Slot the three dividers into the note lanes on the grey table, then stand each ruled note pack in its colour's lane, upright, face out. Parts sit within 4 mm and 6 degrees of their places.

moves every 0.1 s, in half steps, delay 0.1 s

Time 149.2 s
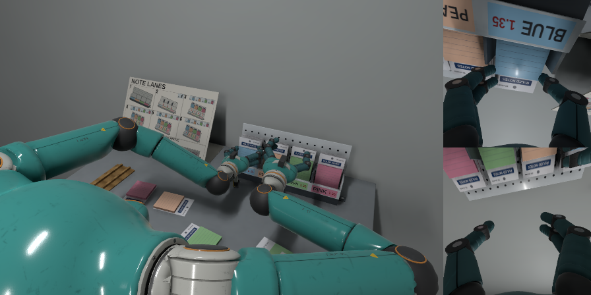C533 R552625430542501591410487542078t500452646i512547647m488547647e574613321 L524649468544510589411513543069t500545645i512458647m488459647e434606425

Rt500498500i500502500m500502500 Lt500491500i500507500m500508500
Lt500497500i500502500m500503500
Ri500502500 Lt500501500i500499500m500499500
Lt500502500i500498500m500498500
Lt500503500i500497500m500496500
Lt500504500i500496500m500495500
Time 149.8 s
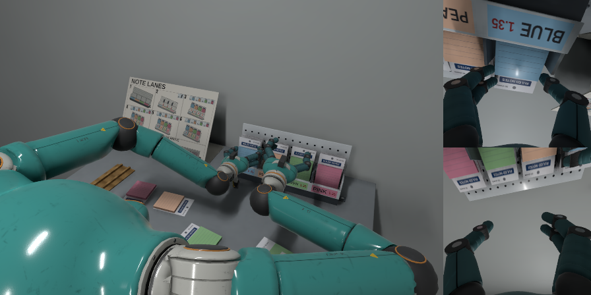C533 R552625430542501591410487542081t500450646i512548647m488549647e574613321 L524650468544510589411513543073t500547645i512455647m488458647e433606425

Lt500504500i500496500m500494500
Lt500502500
hold
hold
hold
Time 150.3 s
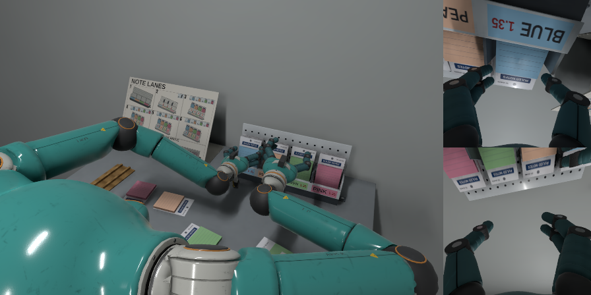C533 R552625430542501591410487542081t500450646i512548647m488549647e574613321 L524649468544510589411513543081t500550646i512451647m488452647e433606425

L498498495
L495496487499500502500
L485488469499500506500
L473480451495502515500
R494502498 L455478439486506538500e473434523
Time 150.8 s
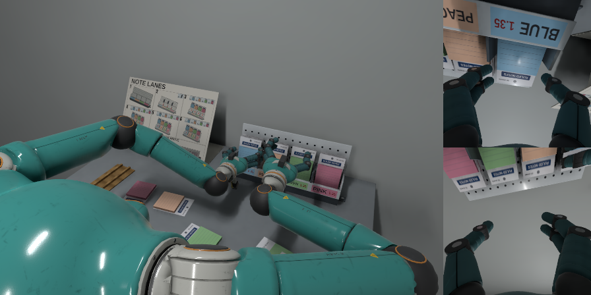C533 R552625430542501591410487542081t500450646i512548647m488549647e574613321 L521648463544513589410510543081t500550646i512451647m488452647e431603427

R486508496496498500500 L436480435476510560500e463408525
R465522496488492503500 L424488439473520573500e451400522
R442536497479488504500 L417496445468528578500
R419546502460482498500 L413502449464534578500
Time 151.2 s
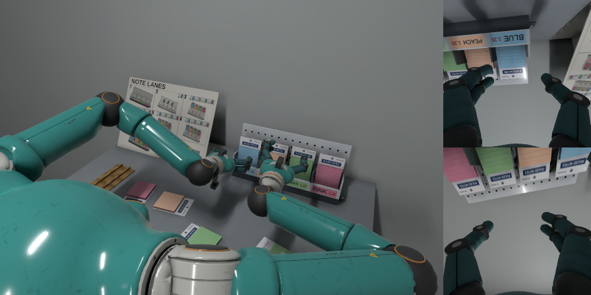C533 R548627430540505592409488540081t500450646i512548647m488549647e574613322 L509645451541541582416483551081t500550646i512451647m488452647e424587431

R402552505442476488500 L411508453461540575500
R392548497434468480500 L415512459460546568500
R393546486432462475500e483446573 L418518462459550561500
R396542474433456473500e478440576 L422522464457552553500
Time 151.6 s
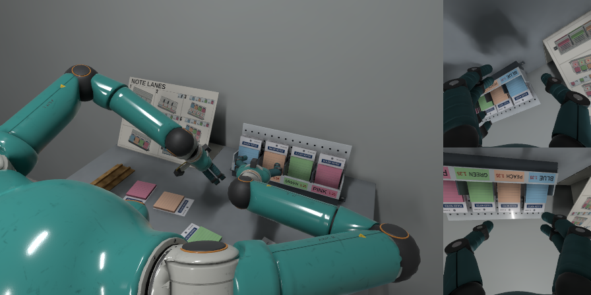C533 R527638429526538589403508524081t500450646i512548647m488549647e572610333 L490648441527579555451462579082t500550646i512451647m488452647e410572434

R400538463434454471500 L425528467455554548500
R404536454435452474500 L429538472455554539500
R409534448434450476500 L438546477458550532500
R414536441433450480500 L456554485469536521500
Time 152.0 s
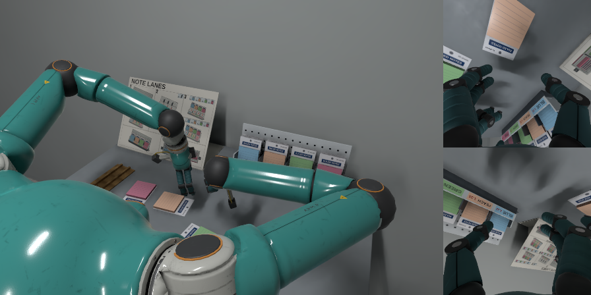C533 R505648421510573567407531481081t500450646i512549647m488549647e566598349 L472654432508598517499483598082t500550646i512451647m488452647e398571436

R420536433433450484500 L475552492481522514500
R433538429431454492500 L491536496491512507500
R443542430435460498500 L499520497
R460544441451474503500
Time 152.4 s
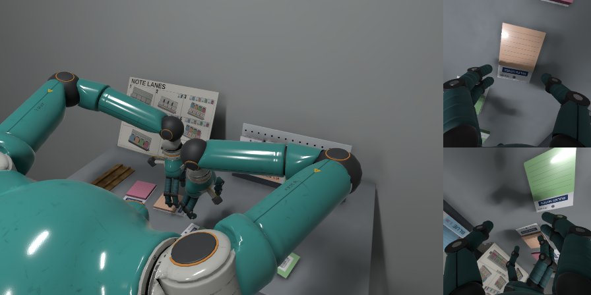C533 R488656406503597526426519435081t500450646i512549647m488549647e555592364 L465665429498600499519501598082t500550646i512451647m488452647e397579438

R475542457466488503500 L500502500500500500500
R489530476482496501500
R497516492491500500500
hold
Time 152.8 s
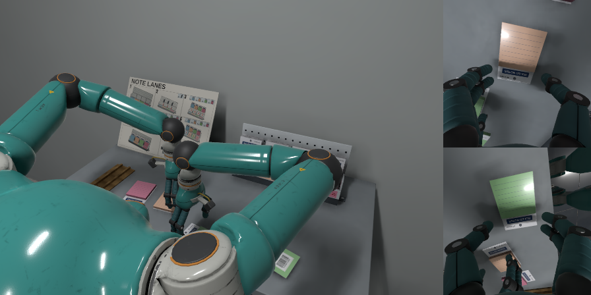C533 R481664396500600499435499424081t500450646i512549647m488549647e550597369 L465666429498600499519501598082t500550646i512451647m488452647e397580438

R500502500
hold
hold
hold
R500512500 L498512499
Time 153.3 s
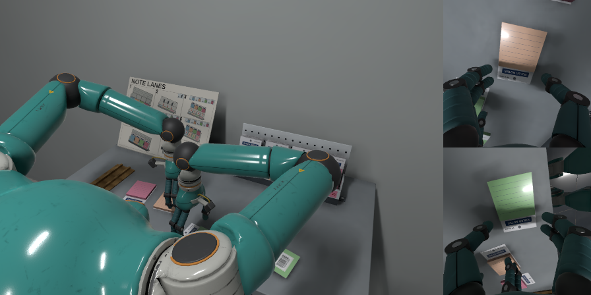C533 R481665396500600498435498424081t500450646i512549647m488549647e550598369 L465666429498600499519501598082t500550646i512451647m488452647e397580438

R499524502 L498524499e504506500
R499530502 L498530499
R498528499 L500526500
R498524499 L498524499500502500500
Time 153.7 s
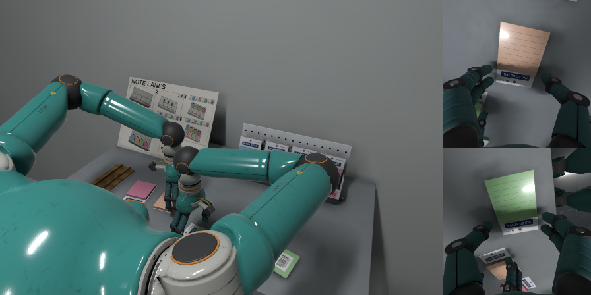C533 R481669396500600498435498424081t500450646i512549647m488549647e549600369 L465670429498600499519501598082t500550646i512451647m488452647e398581438

R500518500 L498518499
R500512500 L500512500
R500508500 L500506500
hold
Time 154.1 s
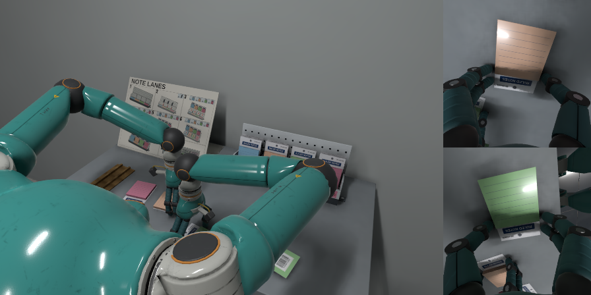C533 R481673396500600498435498424082t500450646i512549647m488549647e549603369 L465674429498600499520501598082t500550646i512451647m488451647e398584439

hold
Lm500499500
hold
Rt500505500i500496500m500496500
Rt500513500i500488500m500488500
Ri500488500
Ri500488500m500488500
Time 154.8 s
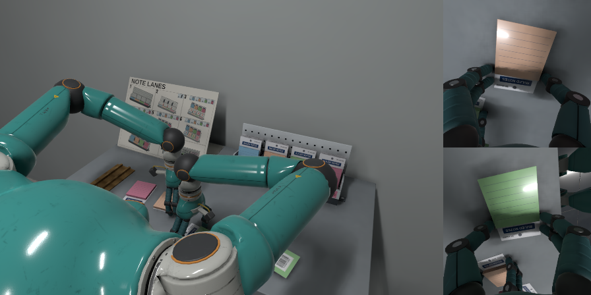C533 R481673396500600498435498424073t500454646i512543647m488544647e549603369 L465674429498600499520501598082t500550645i512451647m488451647e398584439

Rt500498500i500499500m500493500
Rt500502500i500497500m500497500
Rt500508499i500494499m500495499
Rt500512499i500492499m500494499
Rm500493499 Lm500498500
Rt500513499i500490499m500491499
Rm500490499
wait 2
R502498501500500500500
R502486501
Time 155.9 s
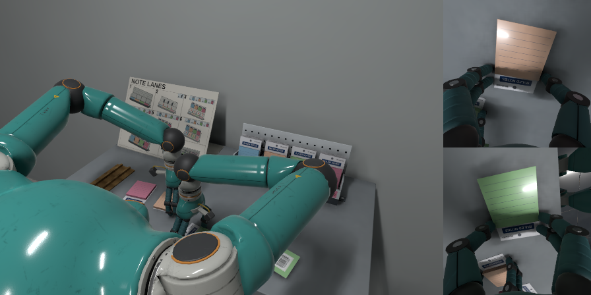C533 R481674396499600498435498424070t500455645i512542646m488541646e549603369 L465674429498600499520501598082t500550645i512451647m488450647e398584439

R509456504503504497500 Lm500500499
R520430509509510495500
R549422523523524492500 Lm500501500
R577426538535538489500
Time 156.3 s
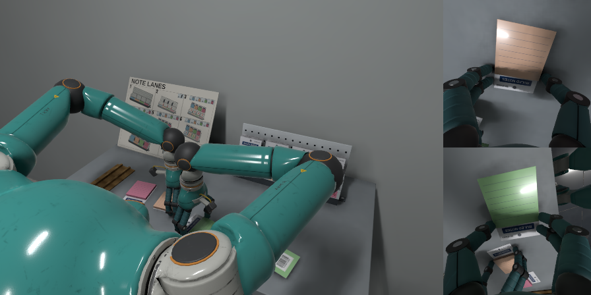C533 R484663398502600504431504428070t500455645i512542646m488541646e551597368 L465674429498600499520501598082t500550645i512451647m488450646e398584439

R593432547544546489500
R599440549552550492500
R603446553556550496500
R605452554559548499500
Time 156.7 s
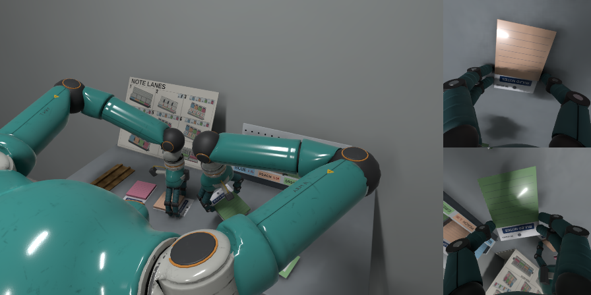C533 R508647410518590539410531469070t500455645i512542646m488541646e563587352 L465674429498600499520501598082t500550645i512451647m488451646e398584439

R605454554559546504500
R606458557562544507500e536510433
R607462559565540511500e530520435
R607466559567534516500e524532439
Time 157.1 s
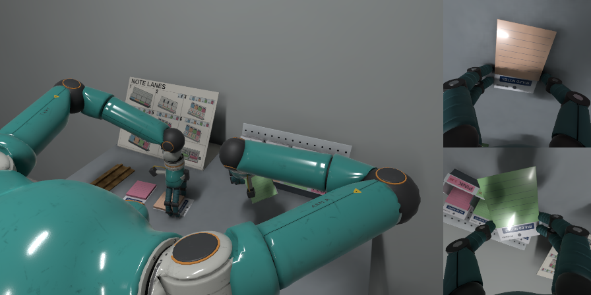C533 R529638422530570565406532510070t500455645i512542646m488541646e569588341 L465674429498600499520501598082t500550645i512451647m488451646e398584439

R608468562568530519500e520540443
R607474566567526520500e514550458
R601482568564520519500e507556475
R593496567556514518500e500562489
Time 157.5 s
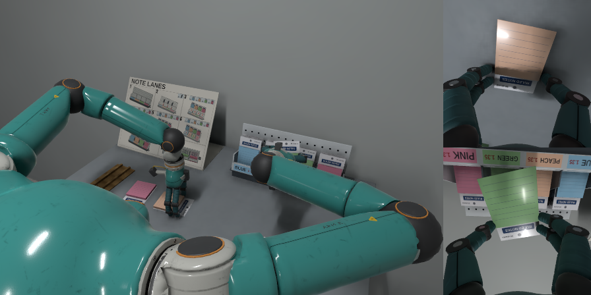C533 R553631436539536585409504540070t500455645i512542646m488541646e574596329 L465674429498600499520501598082t500550645i512451647m488451646e398584439

R572510560538508512500e496552505
R548520549519502506500
R523520532507500503500
R509512515
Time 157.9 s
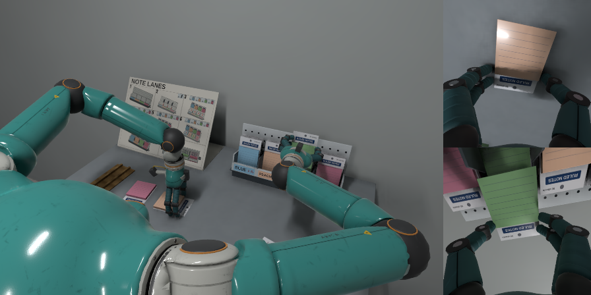C533 R567632448541519589411487544070t500455645i512542646m488541646e573606330 L465674429498600499520501598082t500550645i512451647m488451646e398584439

hold
R501502503
hold
hold
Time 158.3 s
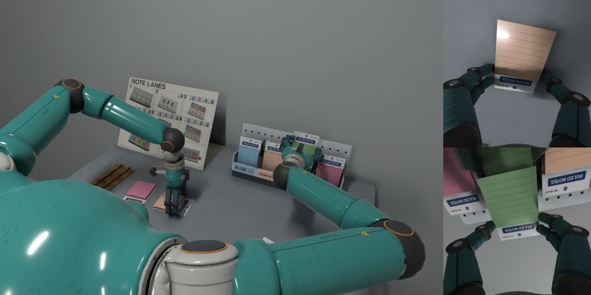C533 R567633449541518589411487544069t500455645i512542646m488541646e573608331 L465674429498600499520501598082t500550645i512451647m488451646e398584439

hold
R498518499511500494500
R496538498520500489500
R496556498514500493500
R501558503
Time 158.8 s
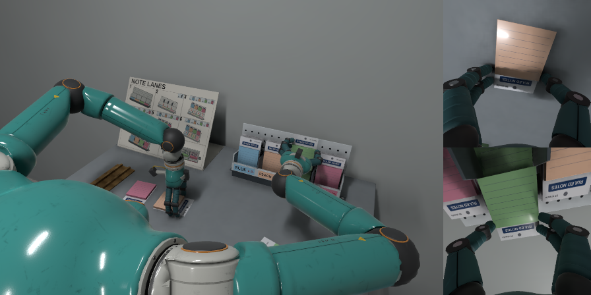C533 R567637449542510590411487543069t500455645i512542646m488541646e572614330 L465674429498600499520501598082t500550645i512451647m488451646e398584439

R501554503
R499544502
R500528500
R500516500
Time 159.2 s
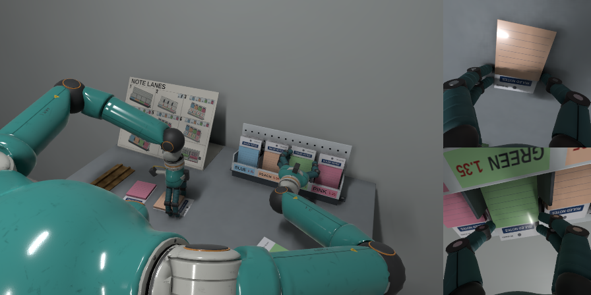C533 R567648450542508591410487542069t500455645i512542646m488541646e569623331 L465674429498600499520501598082t500550645i512451647m488451646e398584439

hold
hold
R500502500
hold
Li500501500
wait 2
Lt500499500
R500504500
hold
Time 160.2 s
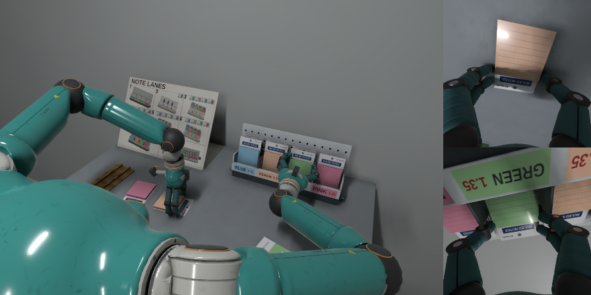C533 R567650450542508591410487542069t500455645i512542646m488541646e569624331 L465674429498600499520501598082t500550645i512451646m488451646e398584439

R500502500
hold
Rt500506500i500495500m500495500 Lt500491500i500509500m500509500
Rt500501500i500500501m500501500 Lt500488500i500512500m500512500
Rt500498500i500502500m500502500 Li500512500m500512500
Rt500497500i500502500m500503500 Lt500503500i500499500m500512500
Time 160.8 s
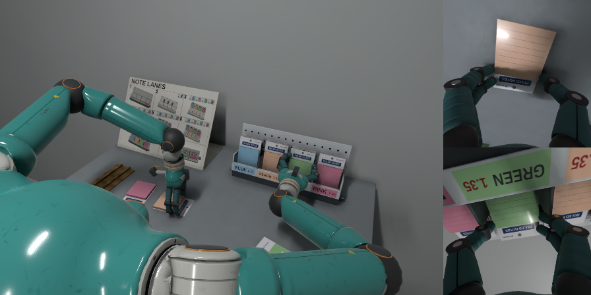C533 R567650450542508591410487542071t500454645i512544647m488541647e569624331 L465674429498600499520501598071t500545645i512456647m488458646e398584439

Rt500496500i500503500m500504500 Lt500501500i500502500m500502500
Ri500502500 Lt500495500i500505500m500504500
Lt500488500i500508500m500505500
Lt500488499m500506499
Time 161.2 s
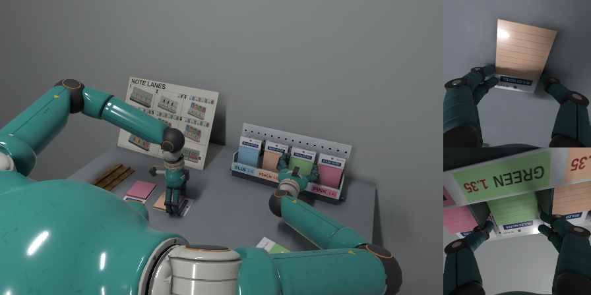C533 R567650450542508591410487542078t500451645i512546647m488545647e569624331 L465674429498600499520501598071t500546646i512458647m488460647e398584439

Rt500499500 Lt500487499i500510499m500509499
hold
Li500511499m500510499
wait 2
R497498497 L499498502
R495496487 L502486501503498499500
R485486465t500502500i500501500m500502500e512484477 L506458501505494498500
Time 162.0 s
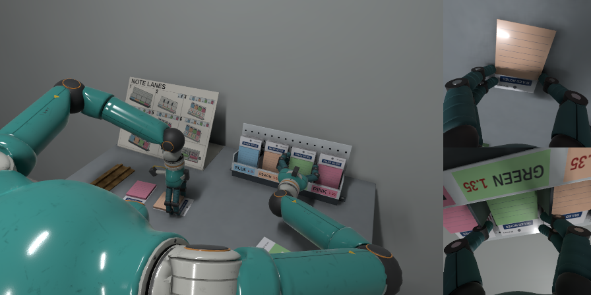C533 R566650449542508591410487542079t500450645i512546647m488545646e569624330 L465673429498600499520501598069t500545645i512458647m488459647e398583439

R479472443e519472462 L516432503509490495500
R491452426e525456443 L542422509519476486500
R509436419e527438429 L570422515531460479500
R529426428e524424425 L588428518536450472500
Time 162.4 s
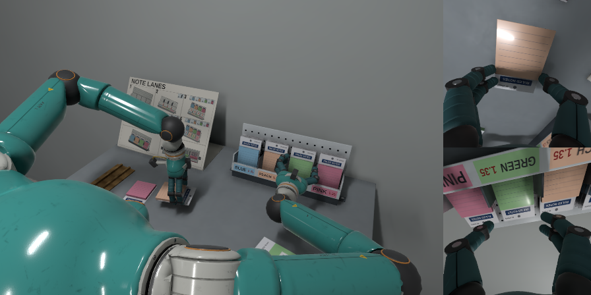C533 R563644438542508590410487543078t500451645i512547647m488546647e573618322 L470661430503600508510492599069t500545645i512458647m488459647e399576437

R541424439e516424428 L593436521539448465500
R536438452e508432440 L597444522538448458500
R523452462 L601446524536448452500
R512472477 L603450529534450447500
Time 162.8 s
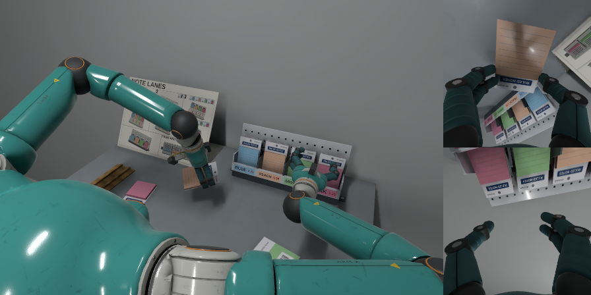C533 R571629424542508590411487543078t500452645i512547647m488547647e577602307 L490646436519589540467467589069t500545645i512458647m488459647e412567432

R507488488 L605454530533454440500
L608456532532458436500
L606460533529464434500
L604468536527470433500
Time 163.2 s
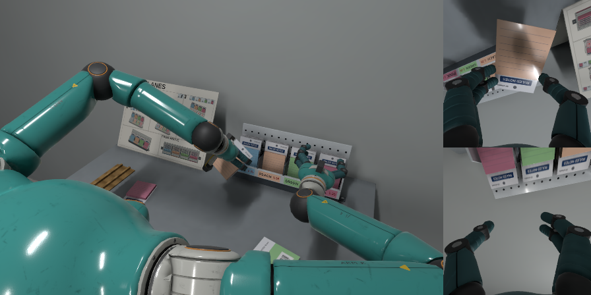C533 R572624421542508590411487543078t500452645i512547647m488547647e577597303 L514635443534563570426472561069t500545645i512458647m488459647e429570425

L601476539524474434500
L591488542520482443500e566564459
L575500543515490456500e554560460
L552512540509494474500e537552470
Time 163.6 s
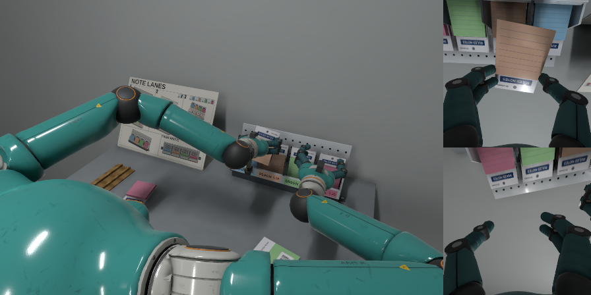C533 R572625421542508590411487543078t500452645i512547647m488547647e577597303 L539628453542528586409505542069t500545645i512458647m488459647e447586415

L530520532506498487500
L512520523502500494500
L505508513
hold
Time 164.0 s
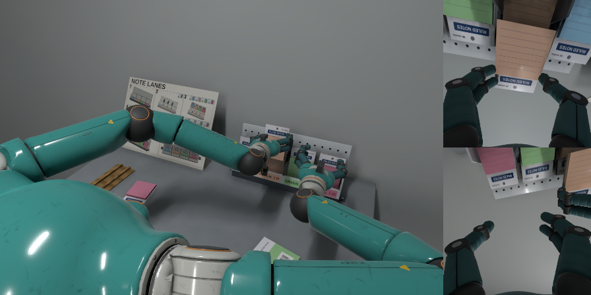C533 R572624421542508590411487543078t500452645i512547647m488547647e577597303 L545631459543520588410513541069t500545645i512458647m488459647e450592412

hold
hold
hold
hold
L494508489508500497500
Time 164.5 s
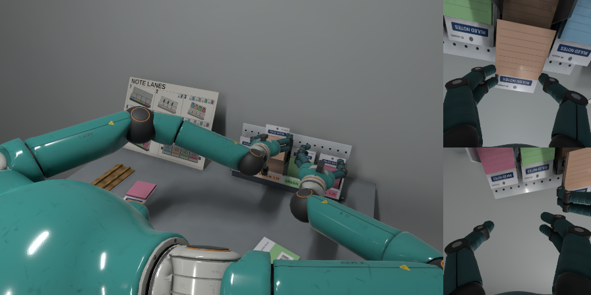C533 R572624421542508590411487543078t500452645i512547647m488547647e577597303 L545631459543521588410513541069t500545645i512458647m488459647e450592412

L491516481517500492500
L495526487518500493500
L499534502515500496500
L502550505508500497500
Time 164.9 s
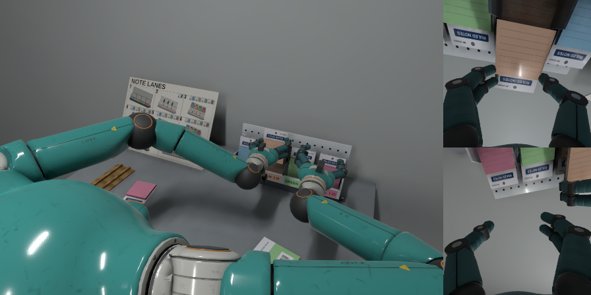C533 R572625421542508590411487543078t500452645i512547647m488547647e577597303 L544635456544509590410512543069t500545645i512458647m488459647e451596411

L502560505
L503554503
L501542503
L500526500
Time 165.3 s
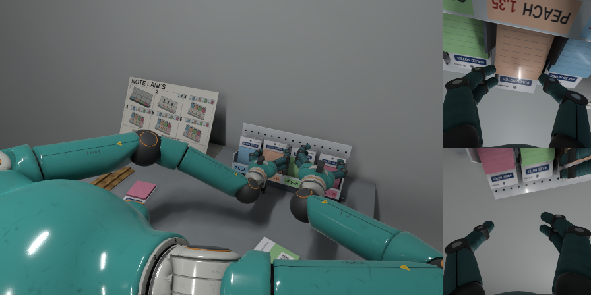C533 R572625421542508590411487543078t500452645i512547647m488547646e577597303 L545646457544507590410512543069t500545645i512458647m488459647e453606408

L499516497e504506491
L500506500
hold
hold
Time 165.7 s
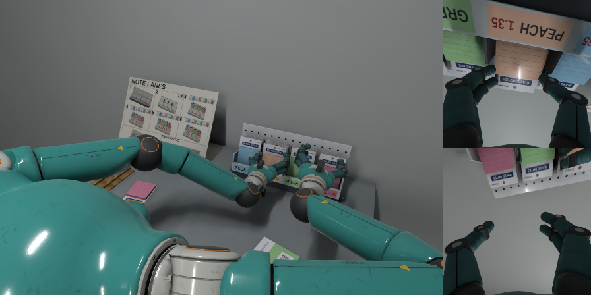C533 R572624421542508590411487543078t500452645i512547647m488547647e577597303 L545649457544506590411512543069t500545645i512458647m488459647e453609405

hold
Rt500498500i500502500m500502500 Lt500491499i500508499m500508499
Lt500497500i500503500m500503500
Rm500502500 Lt500501500i500499500m500499500
Lt500502500i500498500m500498500
Lt500503500i500497500m500496500
Lt500503500i500497500m500496500
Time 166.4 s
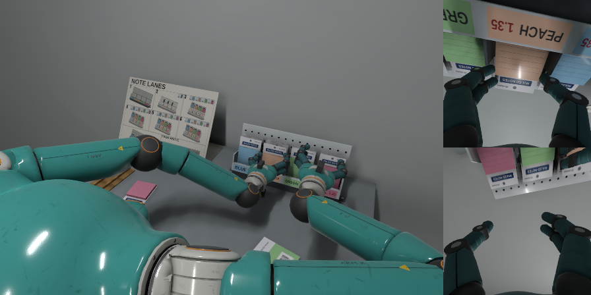C533 R572625421542508590411487543081t500450645i512548647m488548647e577597303 L545649457544507590411512543072t500547645i512456647m488459647e453609406

hold
Lt500501500m500497500
Lt500499500
L499498497m500498500
L498498495499502502500
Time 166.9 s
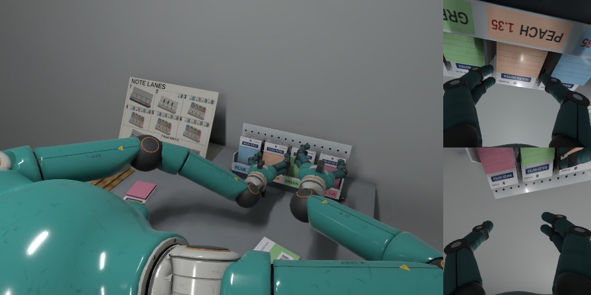C533 R572624421542508590411487543082t500450645i512548647m488549647e577597303 L545649457544507590411512543078t500549645i512453647m488454647e453609406

L493494486500506504500
L487490479499512506500
L484484471499524513500
L481478468500534520500
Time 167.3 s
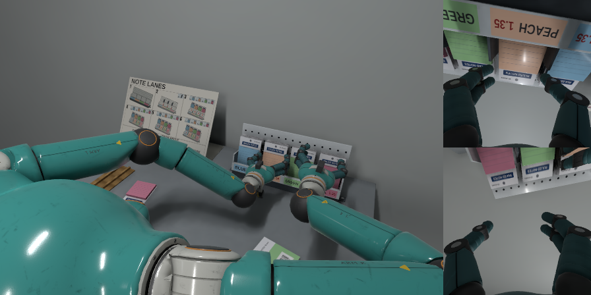C533 R572625421542508590411487543082t500450645i512548647m488549647e577597303 L543648453550509586413509549078t500548645i512453647m488453647e449601413

L474470469504546530500e444404559
R498500499 L470464474511558540500e434388552
R493500501500498500500 L463458484519564547500e423380543
R484504502499496502500 L457458492528566551500e421384527
